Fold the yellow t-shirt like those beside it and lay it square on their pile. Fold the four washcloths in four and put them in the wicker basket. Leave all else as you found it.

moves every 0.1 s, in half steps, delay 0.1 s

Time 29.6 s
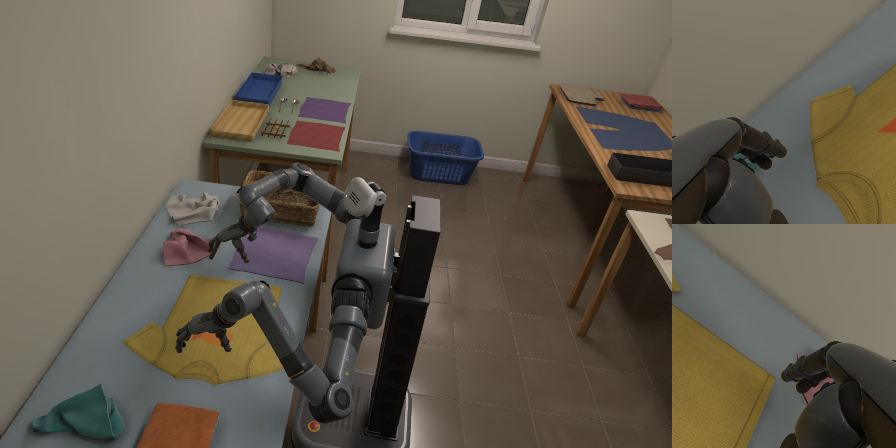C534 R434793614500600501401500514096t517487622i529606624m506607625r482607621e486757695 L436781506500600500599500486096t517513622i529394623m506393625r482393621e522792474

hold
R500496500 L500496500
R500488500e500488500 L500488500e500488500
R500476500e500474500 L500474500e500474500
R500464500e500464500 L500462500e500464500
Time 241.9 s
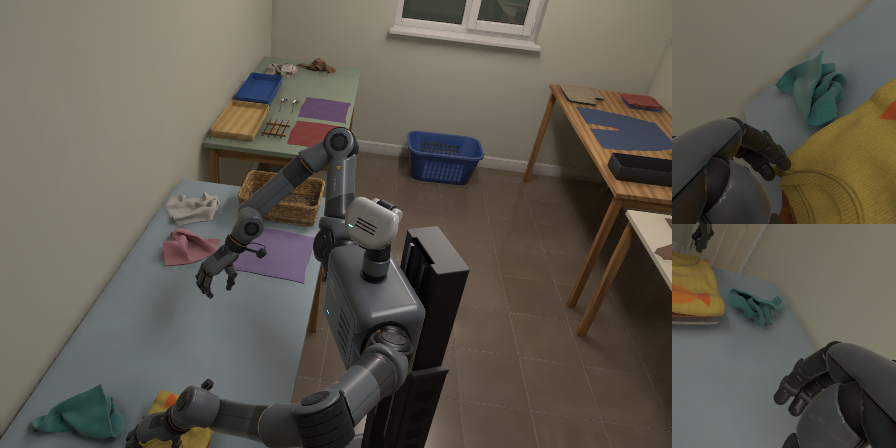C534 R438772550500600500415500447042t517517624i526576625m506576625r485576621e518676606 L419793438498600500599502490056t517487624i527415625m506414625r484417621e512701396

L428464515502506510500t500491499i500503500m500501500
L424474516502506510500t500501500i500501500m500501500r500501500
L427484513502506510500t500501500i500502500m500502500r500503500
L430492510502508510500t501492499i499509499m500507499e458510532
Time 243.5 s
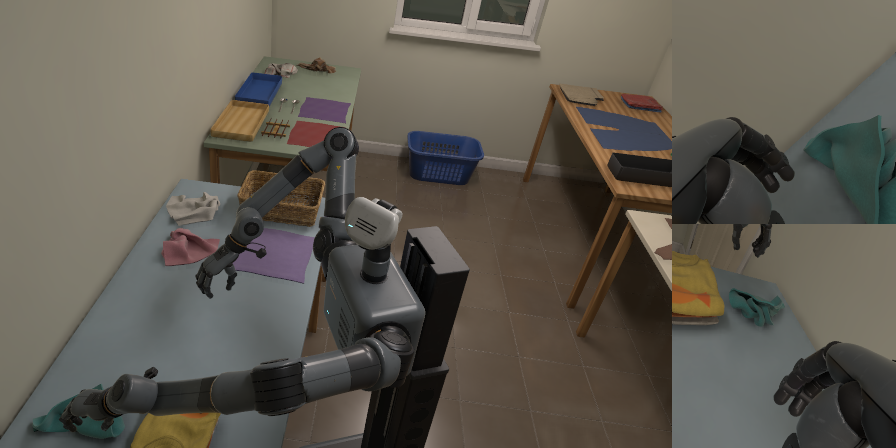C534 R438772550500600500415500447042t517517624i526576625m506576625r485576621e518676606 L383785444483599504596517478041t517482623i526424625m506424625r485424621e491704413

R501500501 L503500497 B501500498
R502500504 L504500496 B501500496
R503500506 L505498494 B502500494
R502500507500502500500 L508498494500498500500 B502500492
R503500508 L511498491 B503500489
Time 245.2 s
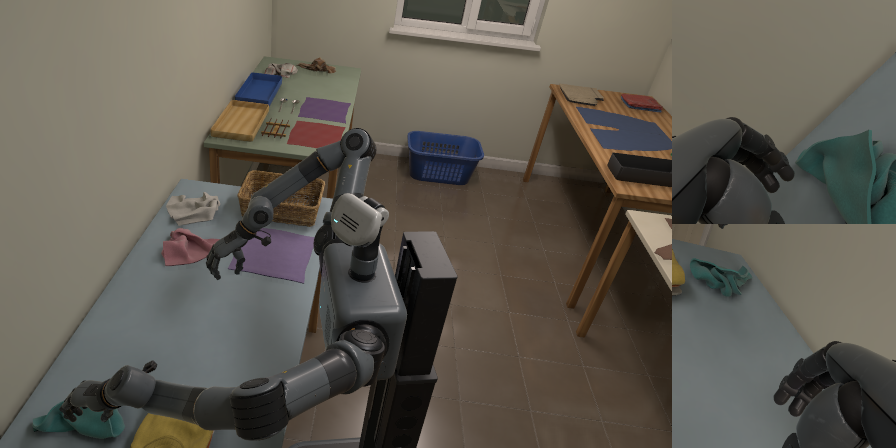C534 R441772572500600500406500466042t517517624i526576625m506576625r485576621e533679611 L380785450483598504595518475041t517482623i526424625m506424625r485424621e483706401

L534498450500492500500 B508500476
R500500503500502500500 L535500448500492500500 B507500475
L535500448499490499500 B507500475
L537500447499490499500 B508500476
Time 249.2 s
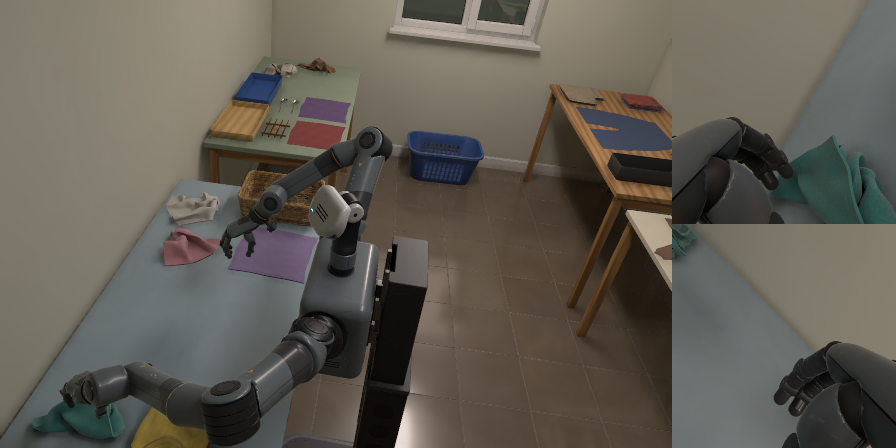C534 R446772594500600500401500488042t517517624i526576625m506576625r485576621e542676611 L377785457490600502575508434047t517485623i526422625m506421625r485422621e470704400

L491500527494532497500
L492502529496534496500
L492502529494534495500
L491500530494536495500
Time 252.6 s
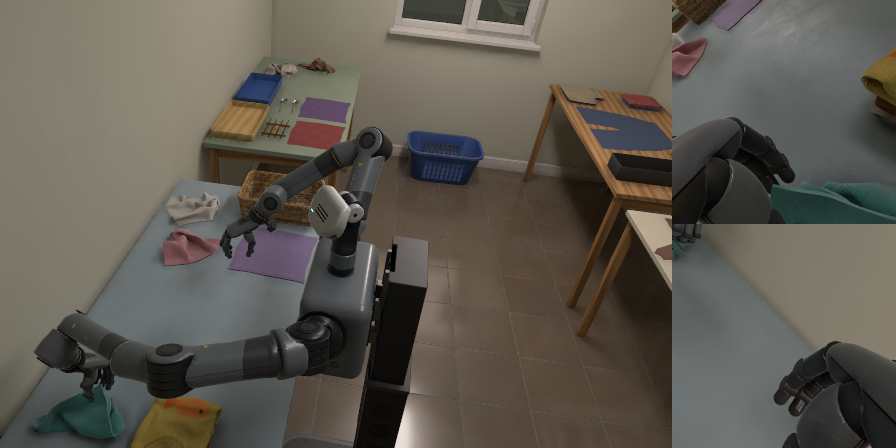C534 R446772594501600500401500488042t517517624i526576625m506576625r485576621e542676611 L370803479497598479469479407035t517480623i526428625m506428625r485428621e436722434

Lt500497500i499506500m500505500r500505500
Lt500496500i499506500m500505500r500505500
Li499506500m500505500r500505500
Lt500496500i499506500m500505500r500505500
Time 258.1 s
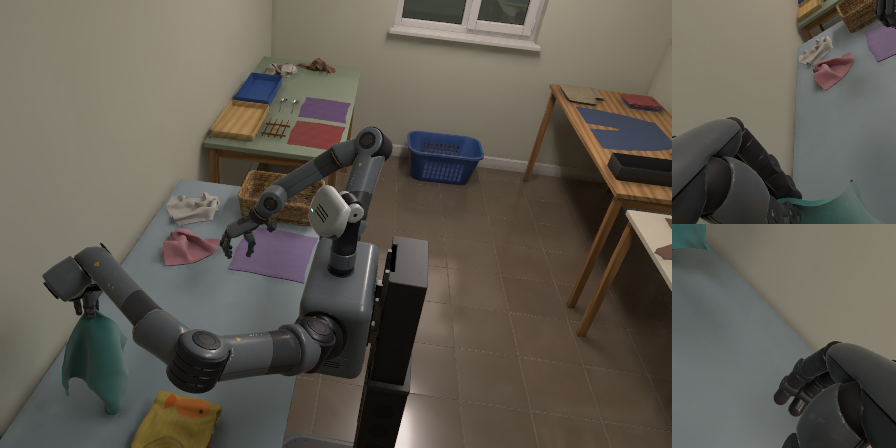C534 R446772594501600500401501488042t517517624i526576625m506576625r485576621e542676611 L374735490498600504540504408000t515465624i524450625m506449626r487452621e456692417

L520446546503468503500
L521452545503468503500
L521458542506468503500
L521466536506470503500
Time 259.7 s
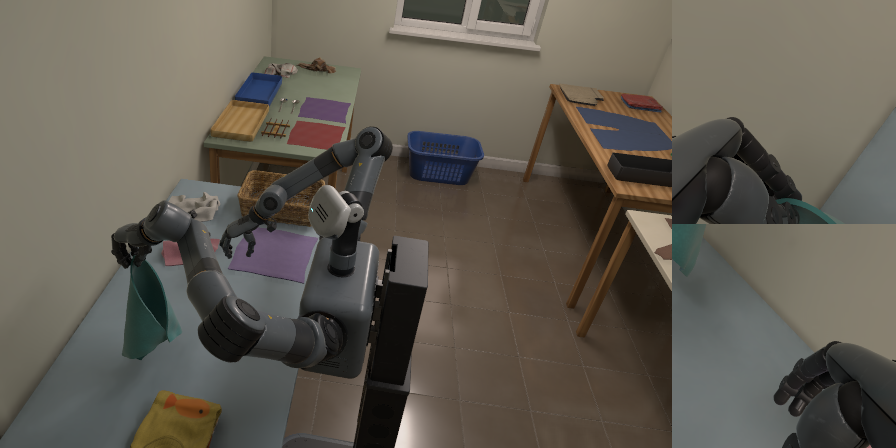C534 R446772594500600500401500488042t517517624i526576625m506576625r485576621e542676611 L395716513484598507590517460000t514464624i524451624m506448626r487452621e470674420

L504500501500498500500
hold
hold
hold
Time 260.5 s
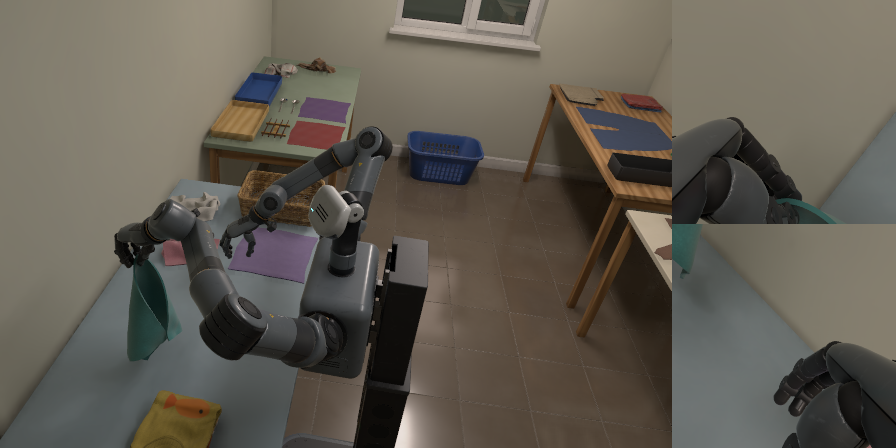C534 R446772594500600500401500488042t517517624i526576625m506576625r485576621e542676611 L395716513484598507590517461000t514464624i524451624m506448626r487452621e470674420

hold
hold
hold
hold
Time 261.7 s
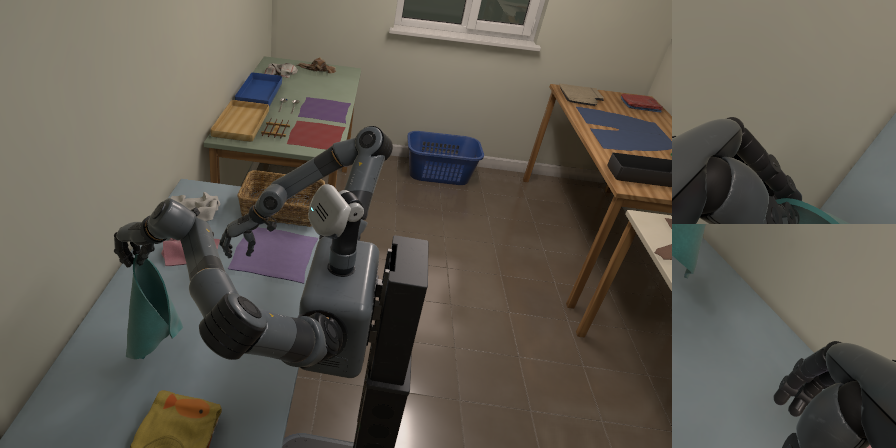C534 R445770594501600500401501488042t517517624i526576625m506576625r485576621e542674611 L395714513484598507590517461000t514464624i524451624m506448626r487452621e470672420

R500452500e504458498 L501450501e501456501
R500446500e507456496 L503444500e503456500
R500452500e506458497 L501454499e501458499
R501458499e501460501 L500460500e500460500
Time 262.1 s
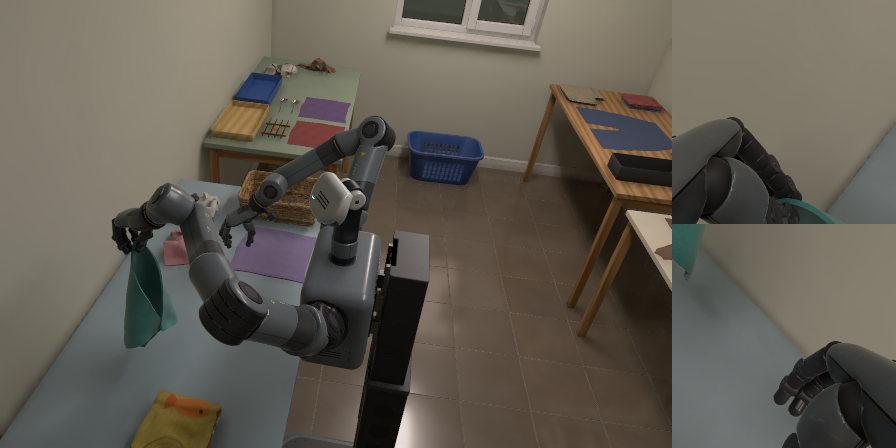C534 R445760594500600500401500488042t517517624i526576625m506576625r485576621e543665610 L396703513484598507590518461000t514464624i524451624m506448626r487452621e471663420

R500460500e500460500 L500460500e500458500
R500462500e500458500 L500460500e500458500
R501464501e496458502 L500464500e499460499
R501474499e490460505 L500474500e499462499
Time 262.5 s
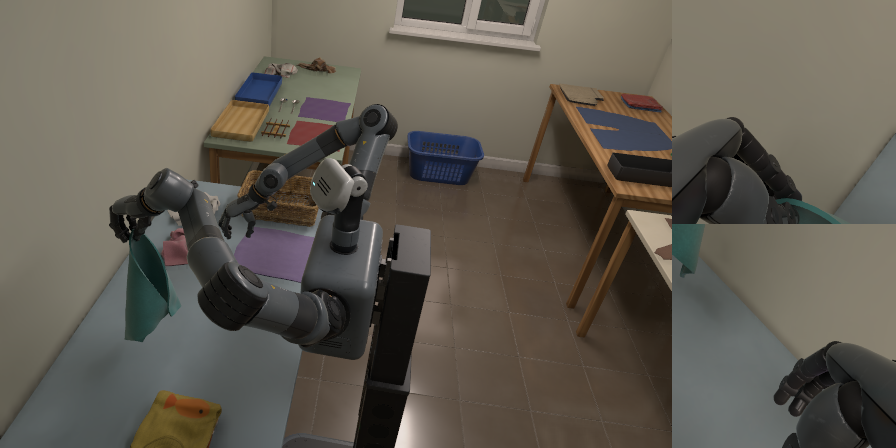C534 R446751594501600500401501488042t517517624i526576625m506576625r485576621e543656610 L395695513484598507590517461000t514464624i524451624m506448626r487452621e471654420

hold
R500498500
hold
hold
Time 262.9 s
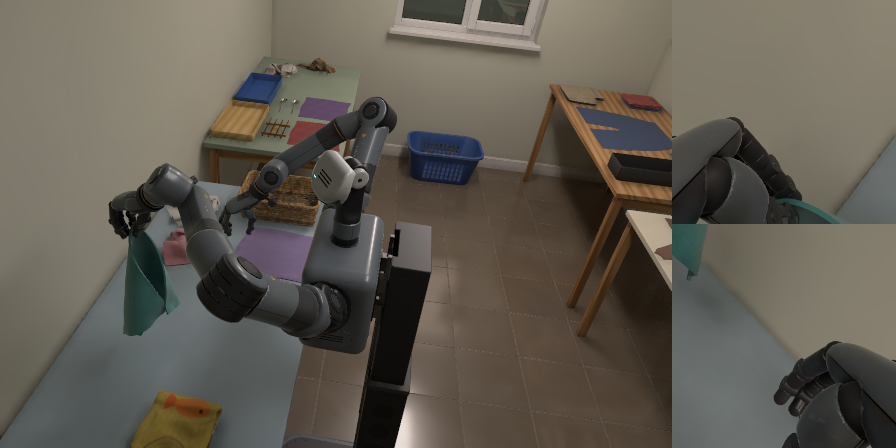C534 R446750594501600500401501488042t517517624i526576625m506576625r485576621e542654611 L395694513484598507590517461000t514464624i524451624m506448626r487452621e470652420

hold
hold
hold
hold
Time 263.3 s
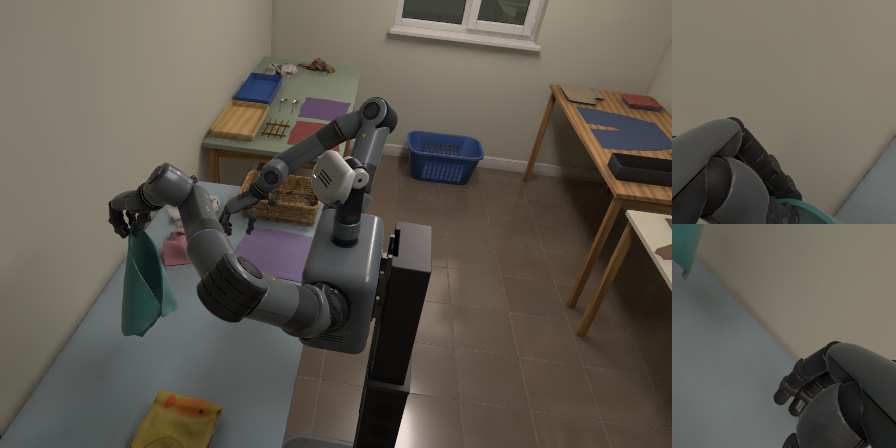C534 R446750594500600500401500488042t517517624i526576625m506576625r485576621e542654611 L395694513484598507590518461000t514464624i524451624m506448626r487452621e471652420

B500500499
B500500496
B500500489
R500500500 B500500480
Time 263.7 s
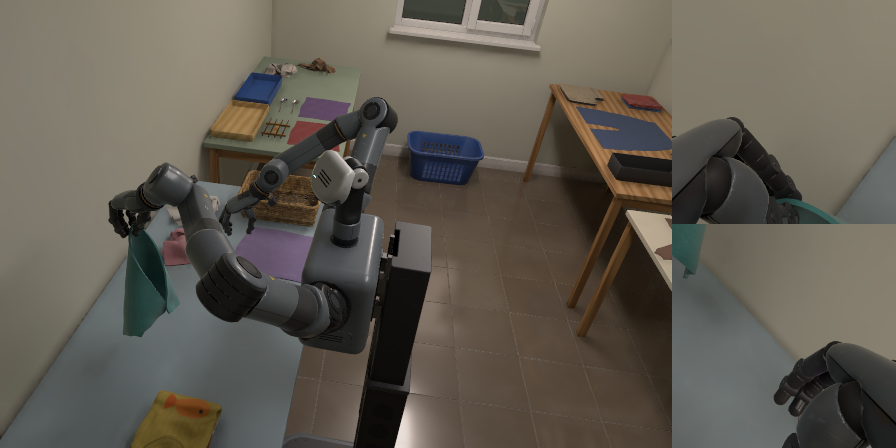C534 R447750595501600500401501490042t517517624i526576625m506576625r485576621e543654610 L395694515484598507590517460000t514464624i524451624m506448626r487452621e469652421

B500500472
B500500466
R503500503 L502498504 B500500460
B500500454
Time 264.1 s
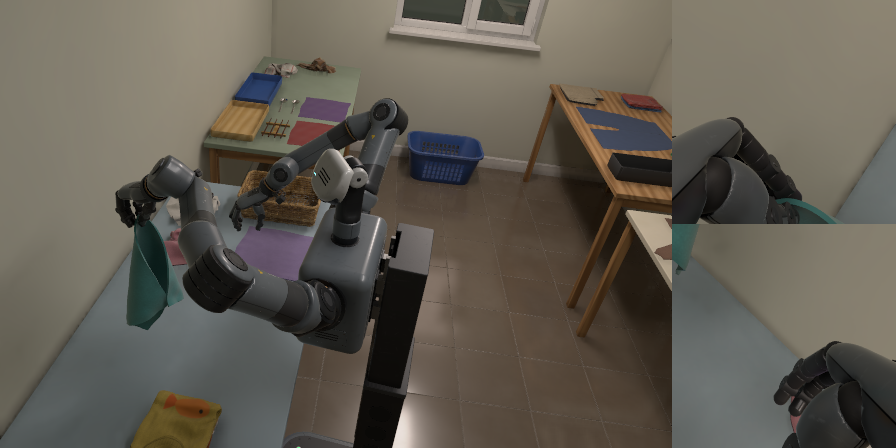C534 R455750603501600500400501499042t517517624i526576625m506576625r485576621e553654609 L396694528485598509586517451000t514464624i524451624m506448626r487452621e461652428

B500500448
B500500442
B500500437
L501500501 B500500432
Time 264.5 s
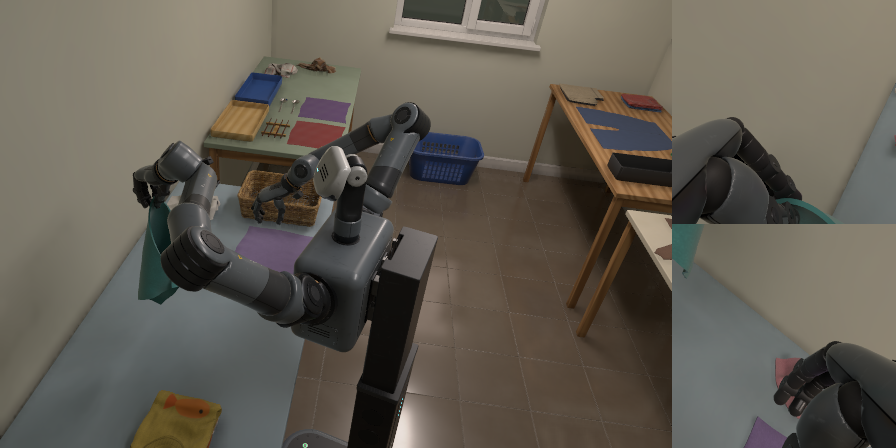C534 R472750615501600500401501516042t517517624i526576625m506576625r485576621e570654604 L402694551487598511576517438000t514464624i524451624m506448626r487452621e448652442

B500500427
B500500423
B500500420
B500500418
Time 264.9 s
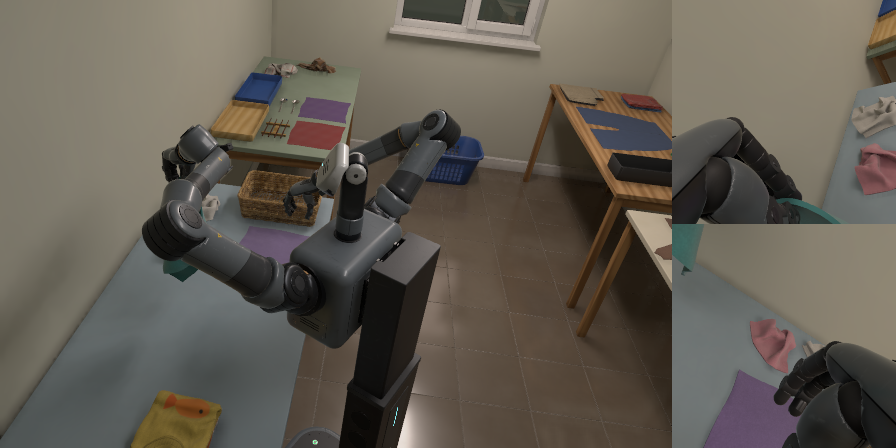C534 R497750626500600500407501538042t517517624i526576625m506576625r485576621e590654594 L414694580489598514560517422000t514464624i524451625m506449626r487452621e435652462

R503500500 B500500416
B500500414
B500500413
R500498500 L501498501 B500500414
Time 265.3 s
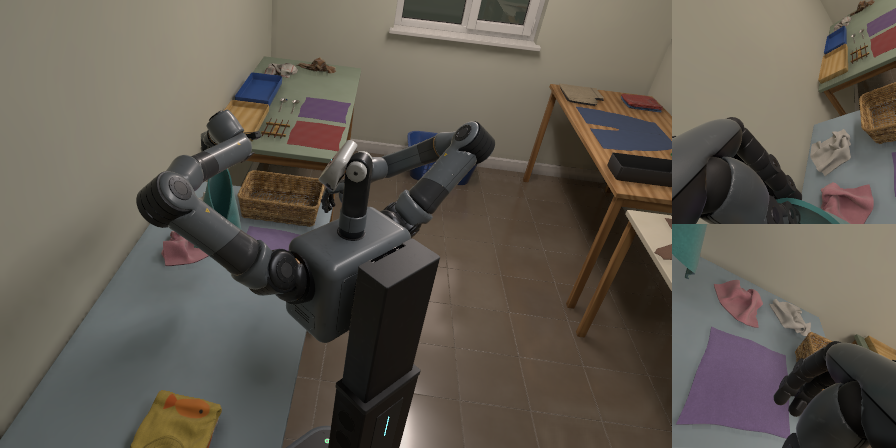C534 R528750632500600500420501560042t517517624i526576625m506576625r485576621e609654577 L436694608493598516539517409000t515464624i524451625m506449626r487452621e426652489

B500500415
B500500416
L500500497 B500500418
B500500421
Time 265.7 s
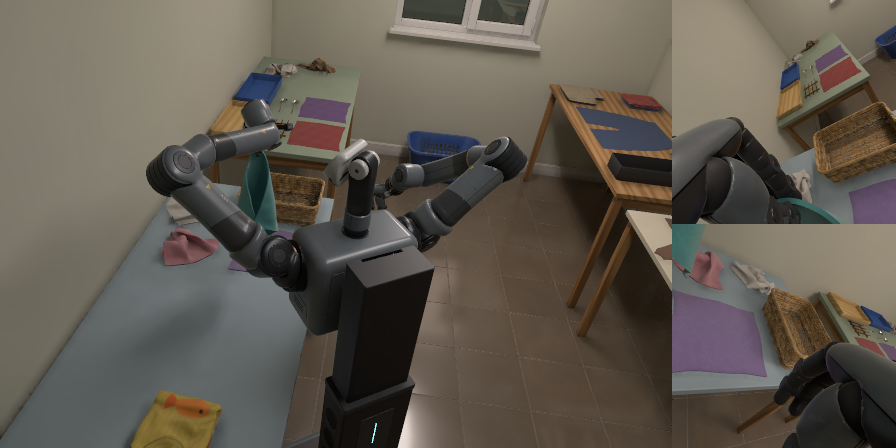C534 R558750630500600499437501578042t517517624i526576625m506576625r485576621e623654557 L463694629497598517515517403000t515464624i524450625m506449626r487452621e425651516

B500500424
B500500428
B500500433
B500500438
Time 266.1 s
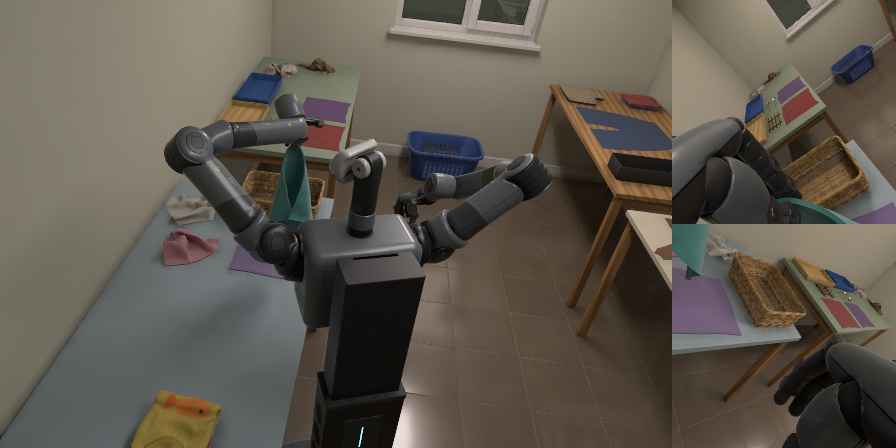C534 R583750622500600499455500589042t517517624i526576625m506576625r485576621e631654536 L490694642501598517494517402000t515464624i524450625m506449626r487452621e428651539

B500500443
R497500500 B500500449
L499500499 B500500456
L497500500 B500500463
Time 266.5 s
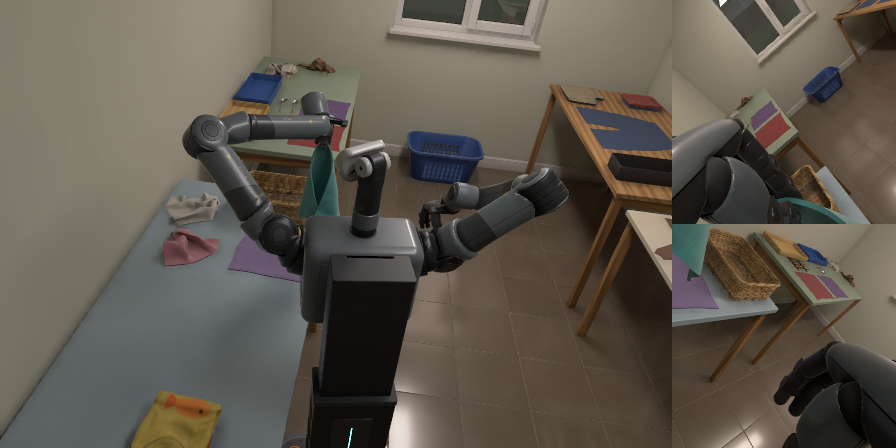C534 R600750613500600500470500595042t517517624i526576625m506576625r485576621e634654521 L511694647504598517479517404000t515464624i524450625m506449626r487452621e434651556

B500500470
B500500476
B500500483
R497500500 L496500499 B500500491
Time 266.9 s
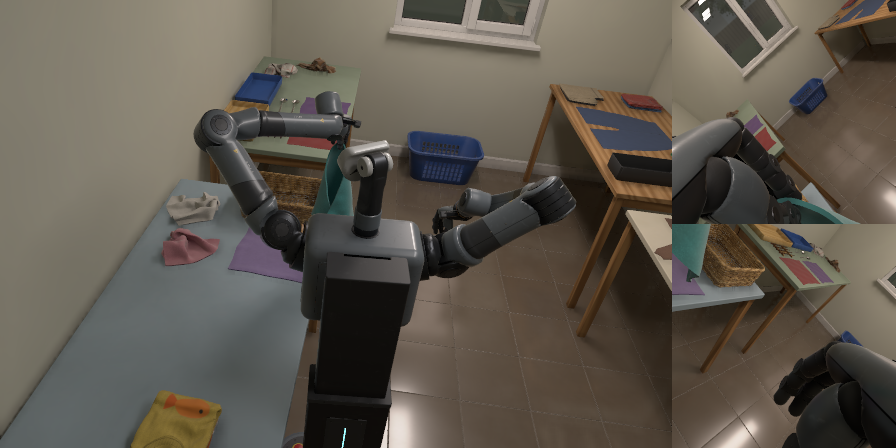C534 R607750607500600500477500597042t517517624i526576625m506576625r485576621e635654513 L521694648505598517471517406000t515464624i524450625m506449626r487452621e438652563

hold
B500500499
B500500498
B500500496
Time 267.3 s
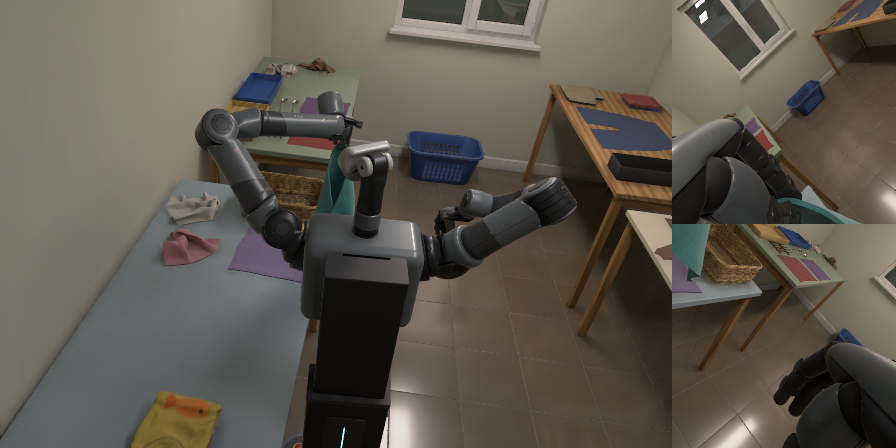C534 R608750607500600500478500597042t517517624i526576625m506576625r485576621e635654513 L522694648505598517471517406000t515464624i524450625m506449626r487452621e438652564

B500500494
B500500492
B500500490
B500500489
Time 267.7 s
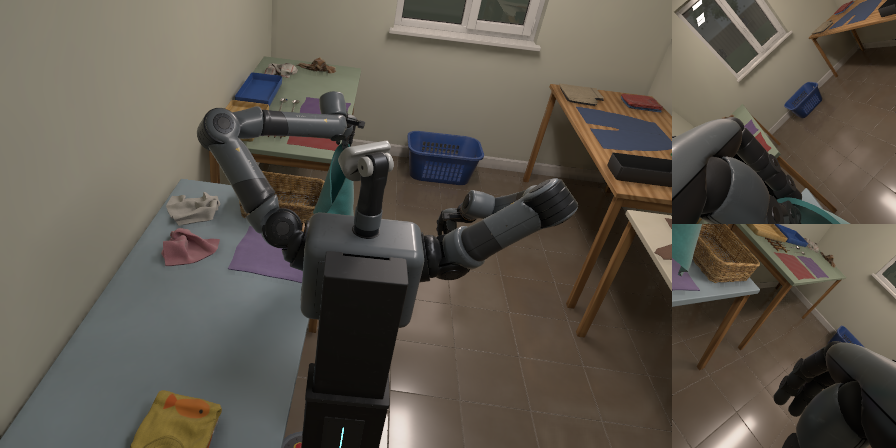C534 R610750605500600499480500598042t517517624i526576625m506576625r485576621e635654511 L525694648506598517469517407000t515464624i524450625m506449626r487452621e439652566

B500500488
B500500488
B500500487
B500500486
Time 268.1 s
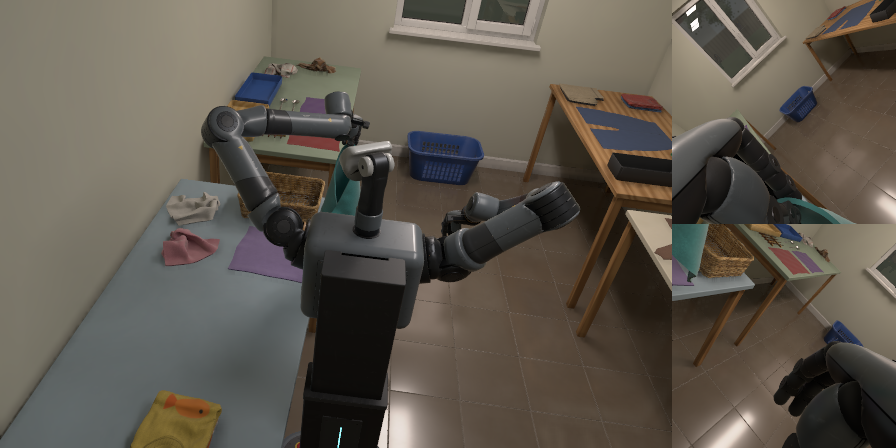C534 R613750603500600499483500599042t517517624i526576625m506576625r485576621e635654507 L530694649506598516465517408000t515464624i524450625m506449626r487452621e441652569

B500500484
B500500483
B500500483
B500500483
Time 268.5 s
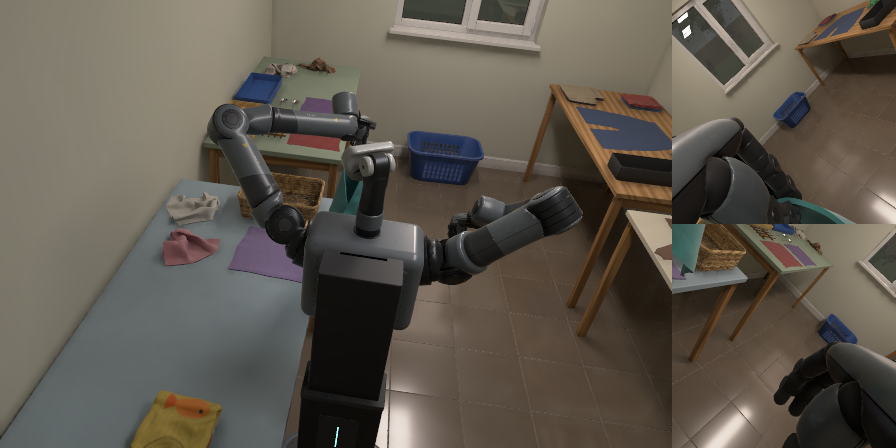C534 R618750598500600499488500599042t517517624i526576625m506576625r485576621e634654502 L537694649507598516461517410000t516464624i524450625m506449626r487452621e444652573

B500500483
B500500482
B500500482
B500500482
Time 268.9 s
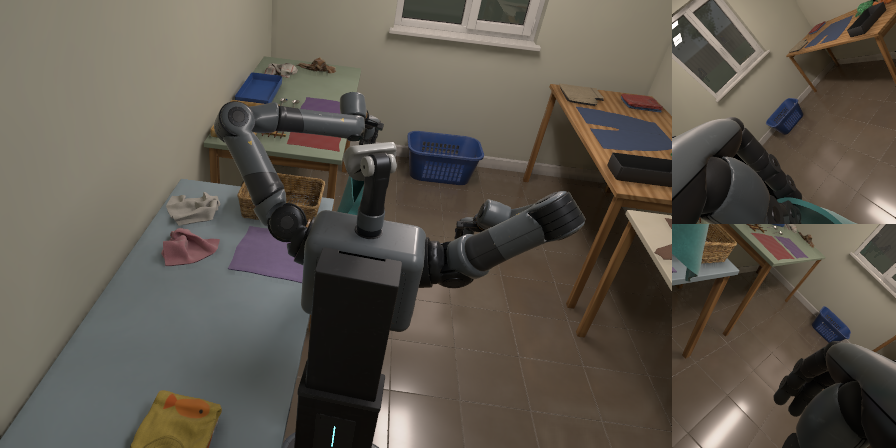C534 R622750594500600500494500600042t517517624i526576625m506576625r485576621e634654497 L544694648508598516456517412000t516464624i524450625m506449626r487452621e448652578

B500500482
B500500483
B500500483
B500500484
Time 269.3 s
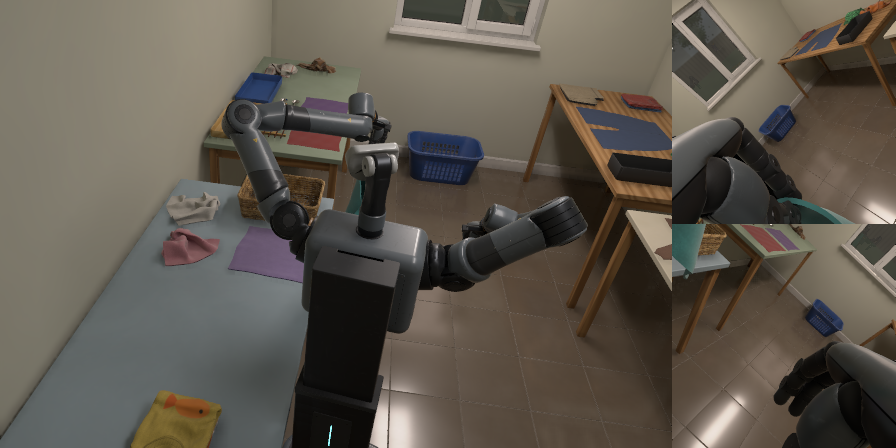C534 R627750589500600500499500600042t517517624i526576625m506576625r485576621e633654492 L551694648509598515452517414000t516464624i524450625m506449626r487452621e451652583

B500500484
B500500486
B500500487
B500500488
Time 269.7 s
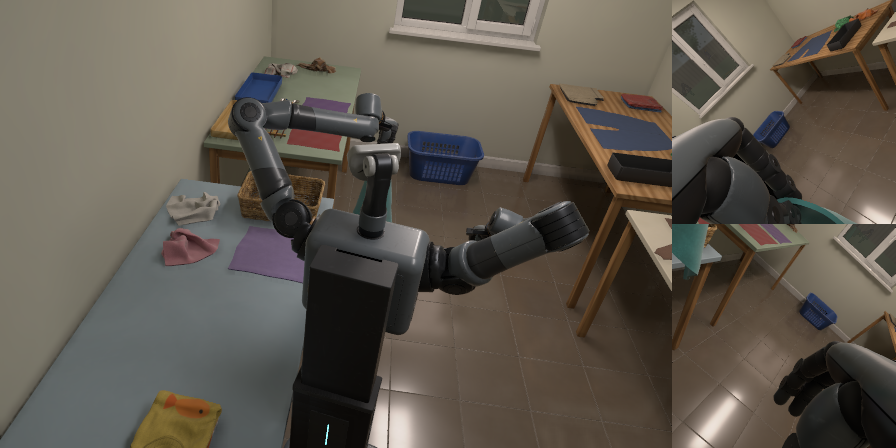C534 R630750585500600500503500600042t517517624i526576625m506576625r485576621e632654487 L557694647509598515448517416000t516464624i524450625m506449626r487452621e454652586

B500500488
B500500489
B500500491
B500500493
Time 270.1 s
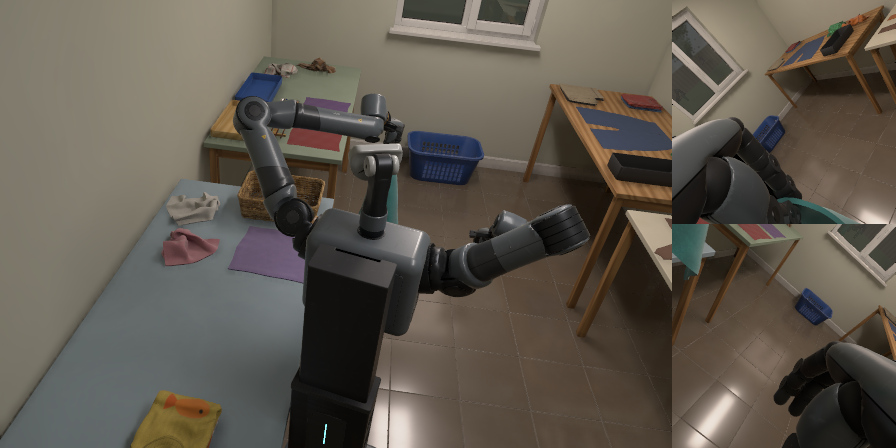C534 R632750582500600500506500600042t517517624i526576625m506576625r485576621e631654484 L562694646510598514445517418000t516464624i524450625m506449626r487452621e457652589

B500500494
B500500496
B500500497
hold
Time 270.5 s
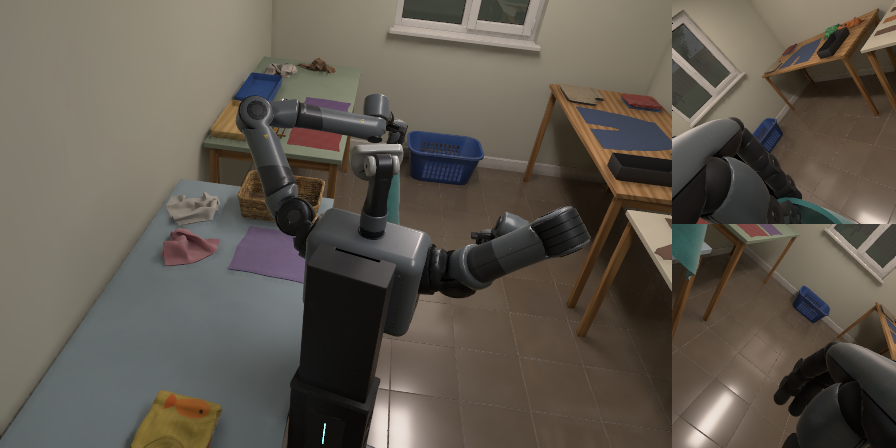C534 R633750581500600500508500600042t517517624i526576625m506576625r485576621e631654483 L563694645510598514444517419000t516464624i524450625m506449626r487452621e458652590

hold
hold
hold
hold
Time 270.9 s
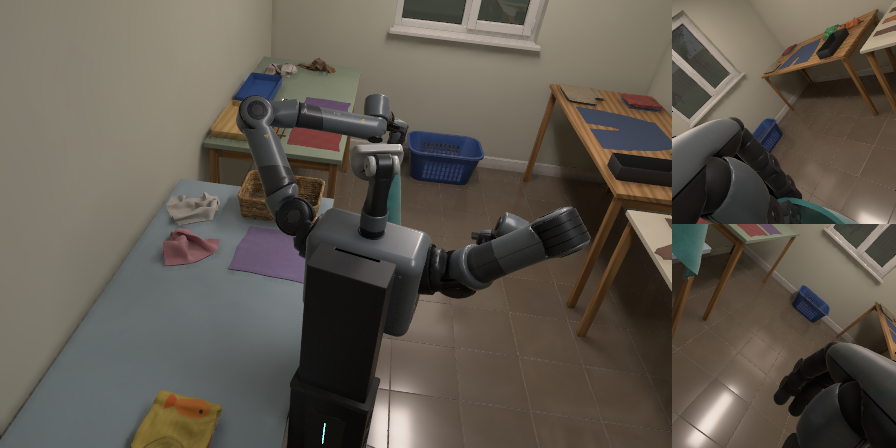C534 R633750580500600500508500600042t517517624i526576625m506576625r485576621e631654483 L564694645510598514444517419000t516464624i524450625m506449626r487452621e458652590

hold
hold
hold
hold
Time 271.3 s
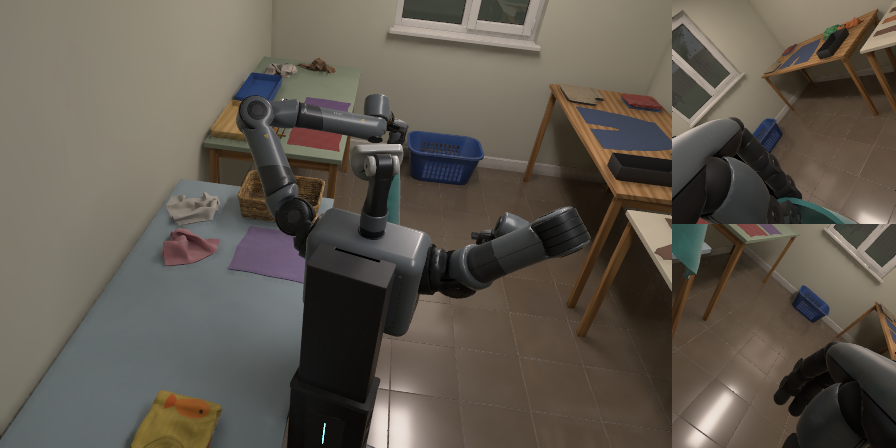C534 R633750580500600500508500600042t517517624i526576625m506576625r485576621e631654483 L564694645510598514444517419000t516464624i524450625m506449626r487452621e458652590

hold
hold
hold
hold
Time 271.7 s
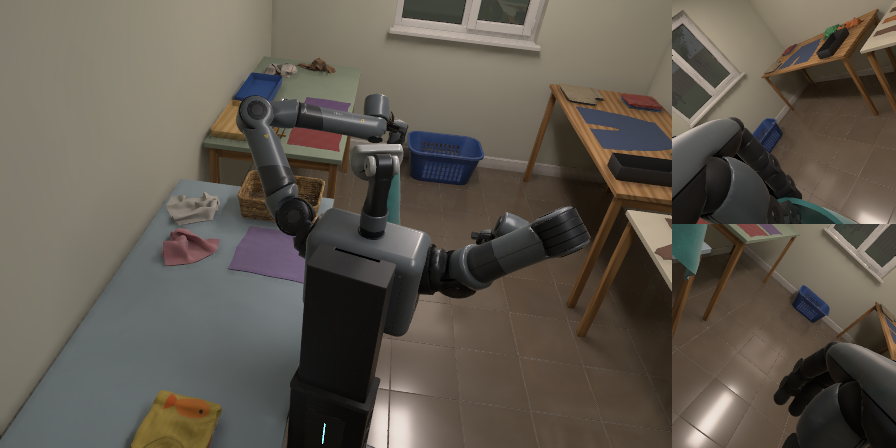C534 R633750581500600500508500600042t517517624i526576625m506576625r485576621e631654483 L564694645510598514444517419000t516464624i524450625m506449626r487452621e458652590

hold
hold
hold
hold
hold
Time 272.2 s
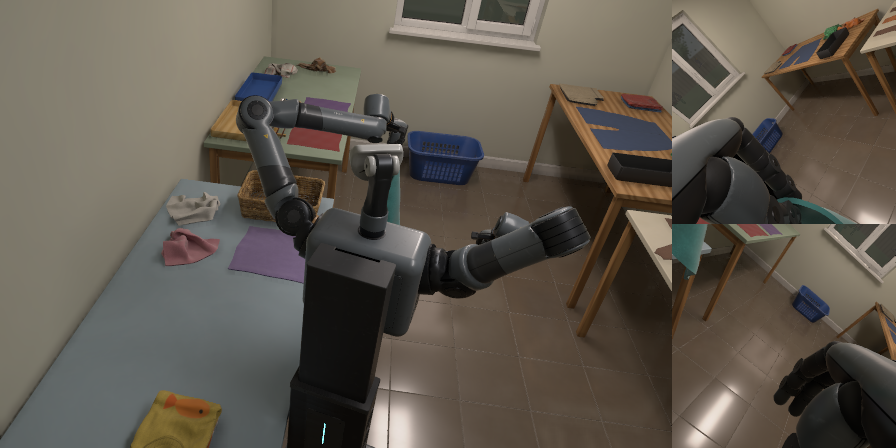C534 R633750581500600500508500600042t517517624i526576625m506576625r485576621e631654483 L564694645510598514444517419000t516464624i524450625m506449626r487452621e458652590

hold
hold
hold
B504500500
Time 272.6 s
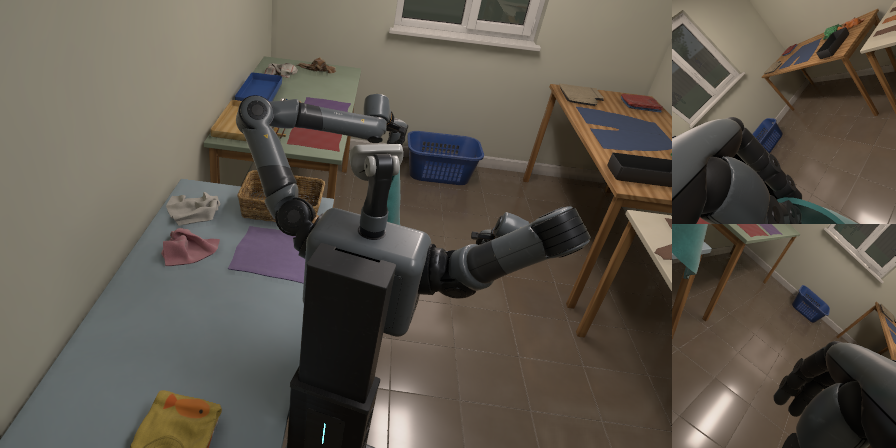C534 R633750581500600500508500600042t517517624i526576625m506576625r485576621e631654483 L564694645510598514444517419000t516464624i524450625m506449626r487452621e458652590

B512500499
B522500499
B532500498
B542500497
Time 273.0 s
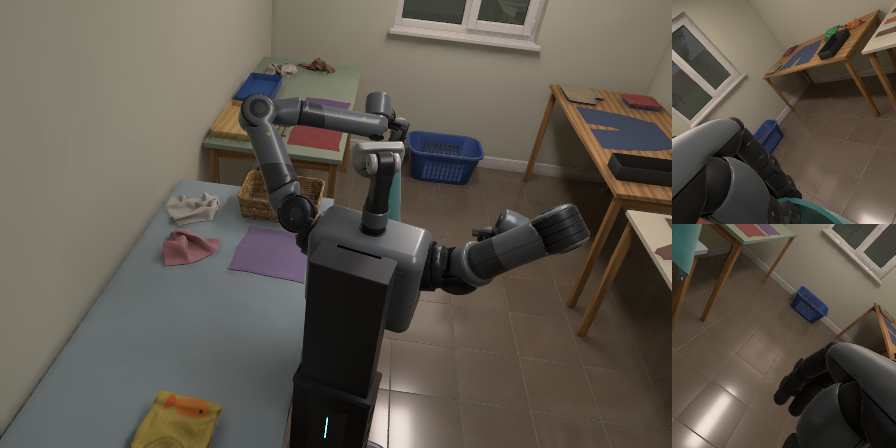C534 R636750587500600500508500600042t517517624i526576625m506576625r485576621e634654491 L566693652510598515444518419000t516464624i524450625m506449626r487452621e461652598

B550500496
B556500496
B562500496
B566500496
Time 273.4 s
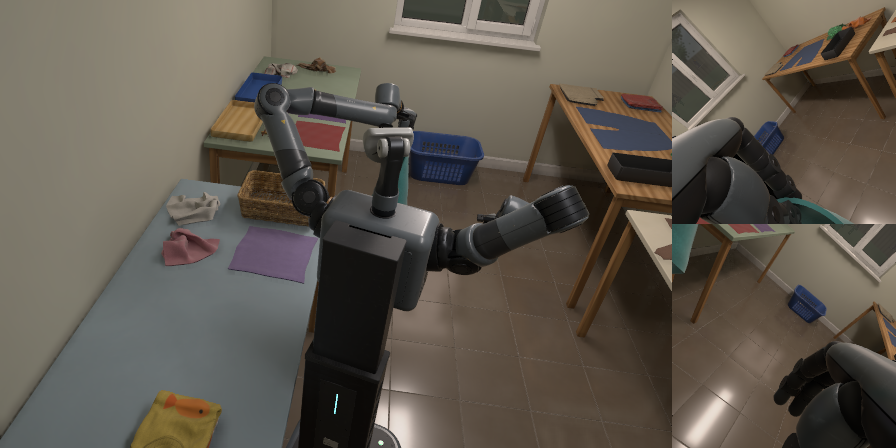C534 R645750609500600500509500600042t517517624i526576625m506576625r485576621e641654512 L576693675510598514443518420000t516464624i524450625m506449626r487452621e470652621

B568500495
B569499495
B568499495
B566500497
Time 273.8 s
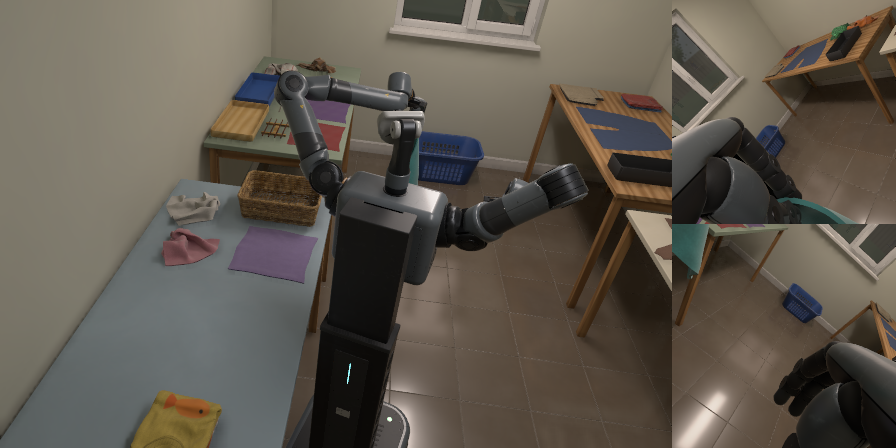C534 R656750636500600499511501599042t517517624i526576625m506576625r485576621e651654538 L589694703510598514442517421000t516464624i524450625m506449626r487452621e482652650

B562500498
B557500497
B550500496
B542500498
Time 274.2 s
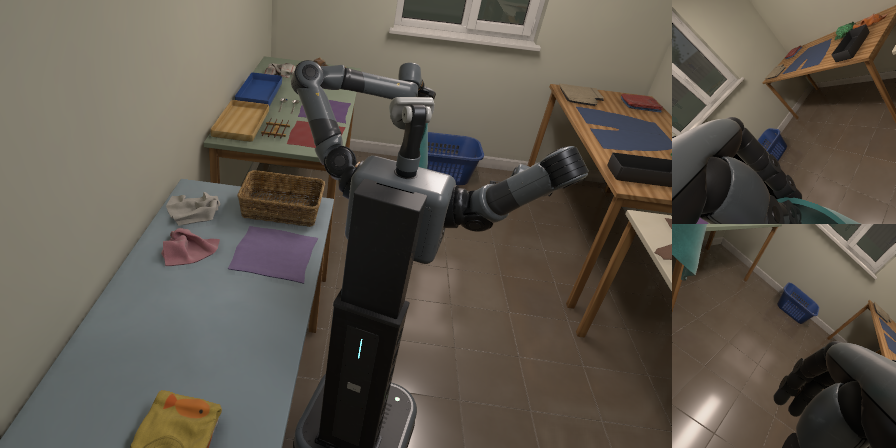C534 R666750659500600499511501599042t517517624i526576625m506576625r485576621e660654560 L599694726510599514441517421000t516464624i524450625m506449626r487452621e491652673

B533500498
B523500498
B512500499
B504500501
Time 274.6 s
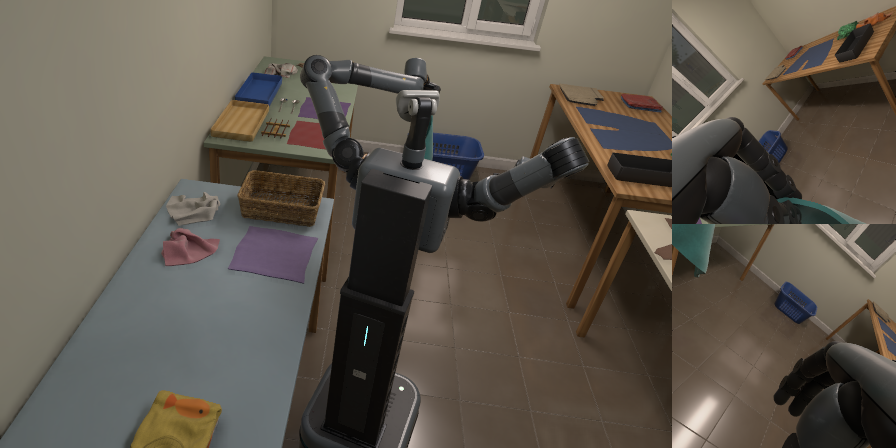C534 R670750668500600499512501599042t517517624i526576625m506576625r485576621e663654570 L604694736510599513441517421000t516464624i524450625m506449626r487452621e495652684

B500500506
B499500512
B500500519
B500500525
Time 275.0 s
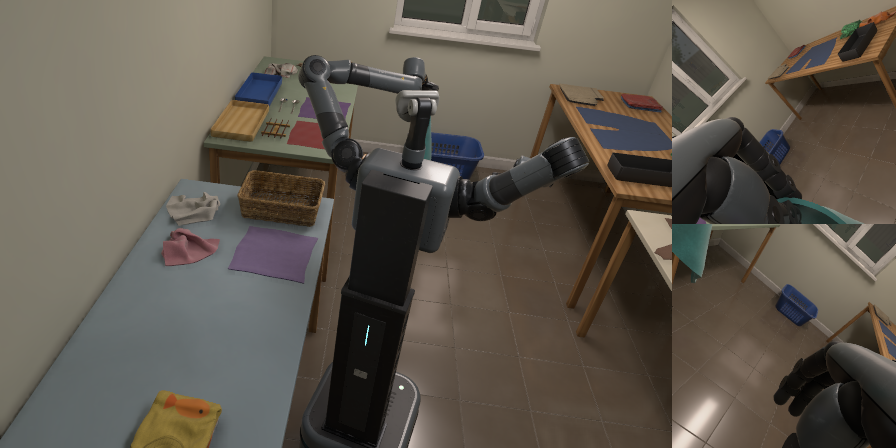C534 R668750670500600500509500600042t517517624i526576625m506576625r485576621e664654573 L599693735510598514443518420000t516464624i524450625m506449626r487452621e493652682

B500500530
R499500501 L496500502 B500500536
B500500541
B500500547
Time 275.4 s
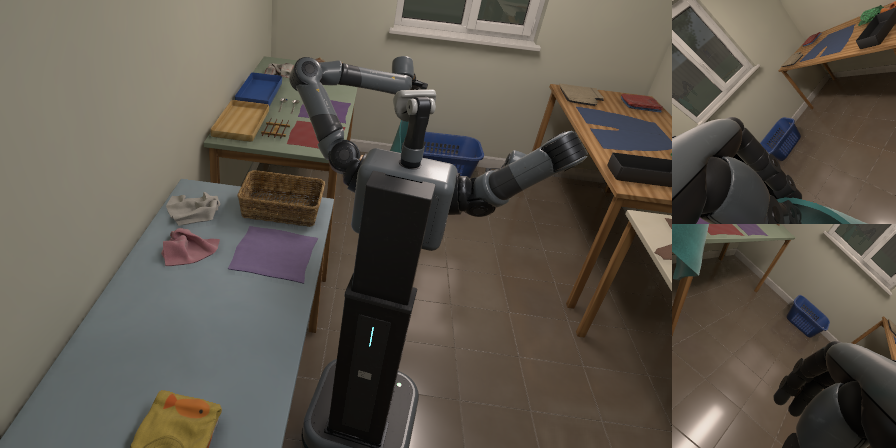C534 R660750680500600500499500600042t517517624i526576625m506576625r485576621e667654583 L585694739509598515452517414000t516464624i524450625m506449626r487452621e485652673

B500500551
R499500501 B500500556
B500500561
B500500566
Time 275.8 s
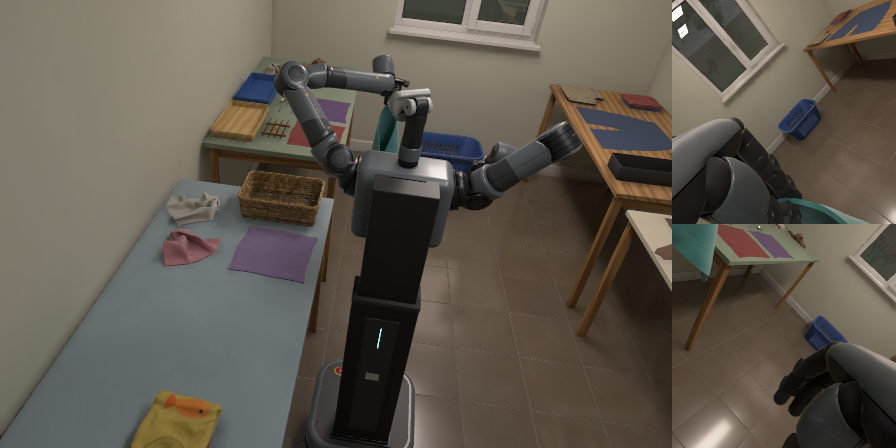C534 R646750695500600499482501598042t517517624i526576625m506576625r485576621e668654600 L562694740506598516466517407000t516464624i524450625m506449626r487452621e474652659

B500500569
B500500573
B500500576
R499500501 L499500499 B500500579
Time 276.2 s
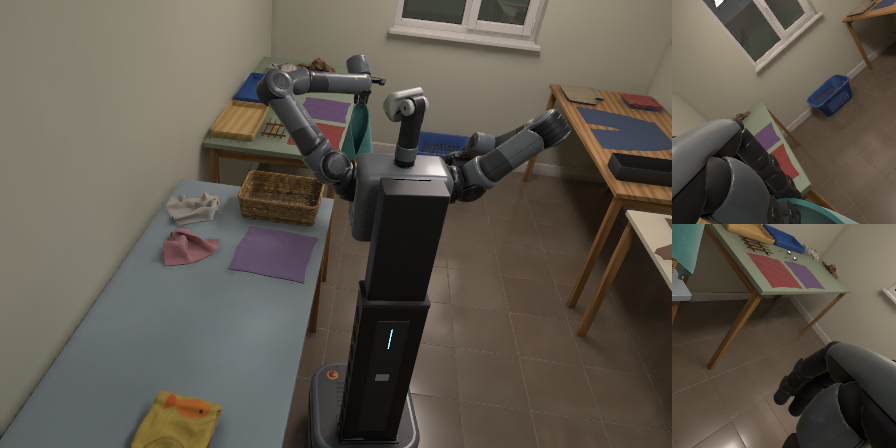C534 R624750709500600499462501592042t517517624i526576625m506576625r485576621e666654621 L532694735502598517487517402000t515464624i524451625m506449626r487452621e464652637

B500500582
B500500584
L499498499 B500500586
B500500586
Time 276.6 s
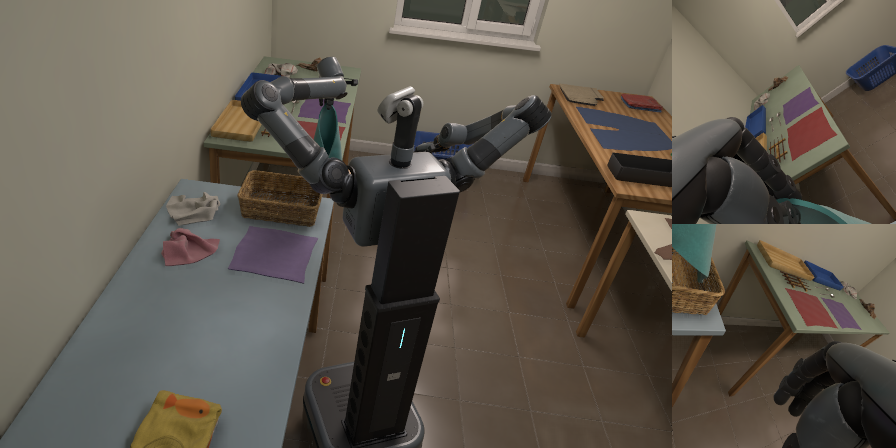C534 R596750720500600499440501580042t517517624i526576625m506576625r485576621e658653645 L500694722498598517511517402000t515463624i524451625m506449626r487452621e458652611

L500498500500498500500 B500500587
B500500588
L501500499 B500500588
B500500586
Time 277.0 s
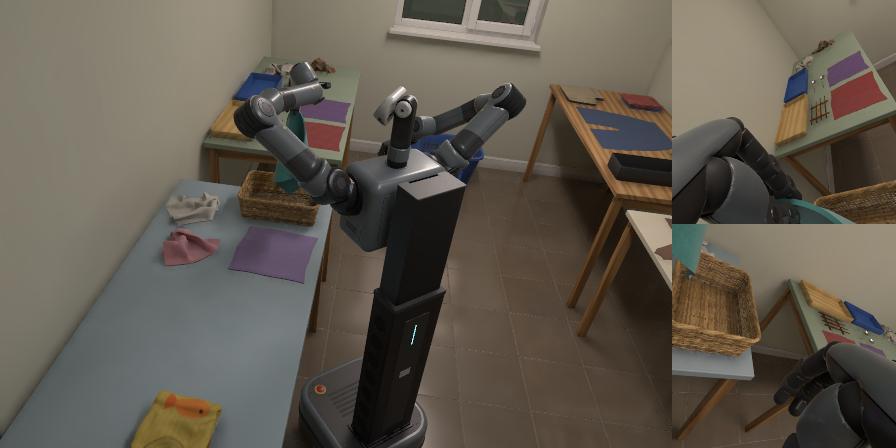C534 R564750723500600499422501562042t517517624i526576625m506576625r485576621e644653667 L472694701494598516537517409000t515463624i524451624m506448626r487452621e459652582

B500500585
B500500584
B500500582
B500500579
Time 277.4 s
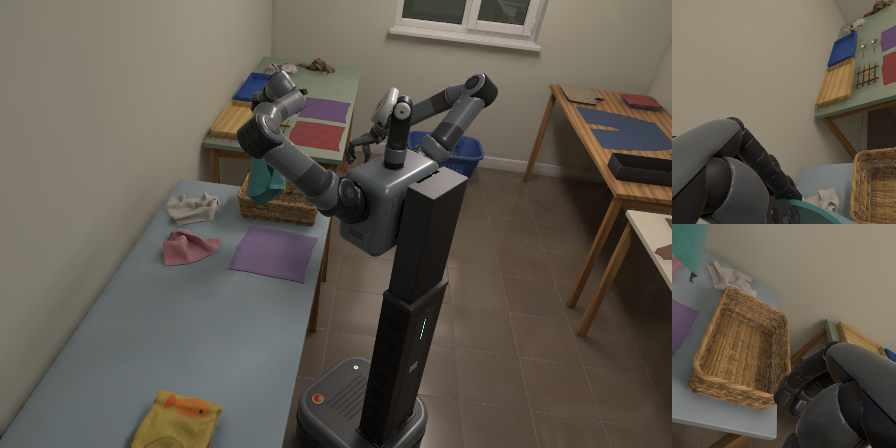C534 R534750718500600500409501541042t517517624i526576625m506576625r485576621e625653684 L450694674490598514558517421000t514463624i524451624m506448626r487452621e467652556

B500500576
B500500573
B500500569
B500500565
